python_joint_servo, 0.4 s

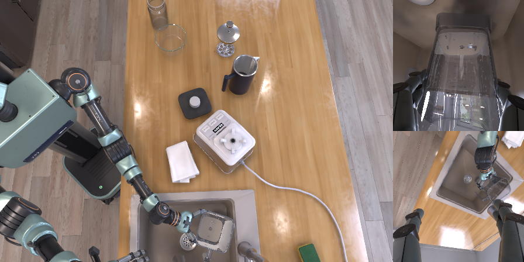R joints 105 -12 18 7 -107 -65, 702 -79 506, 24 11 -97, 16 97 15, 126, tips 0 -75 146, 12 74 147, -12 74 147. L joints 48 -15 43 -52 -47 -38, 820 176 156, 78 35 -51, -42 91 -1, 113, tips 0 69 145, 12 -59 147, -12 -62 148. Torso joints 655. Camera 750 188 1426, -20 22 -96, 74 68 0
right.servo_j([1.831, -0.212, 0.316, 0.118, -1.876, -1.126])
right.gripper.move(0.126)
right.move_thumb(0.000, -0.075, 0.146)
right.move_index(0.012, 0.074, 0.147)
right.move_middle(-0.012, 0.074, 0.147)
left.servo_j([0.843, -0.255, 0.753, -0.908, -0.815, -0.656])
left.gripper.move(0.113)
left.move_thumb(0.000, 0.069, 0.145)
left.move_index(0.012, -0.059, 0.147)
left.move_middle(-0.012, -0.062, 0.148)
torso.move(0.655)

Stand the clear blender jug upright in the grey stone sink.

right.servo_j([1.815, -0.213, 0.350, 0.116, -1.893, -1.125])
left.servo_j([0.892, -0.251, 0.557, -1.069, -0.767, -0.437])
left.gripper.move(0.098)
left.move_thumb(0.000, 0.029, 0.147)
left.move_index(0.012, -0.024, 0.146)
left.move_middle(-0.012, -0.033, 0.149)
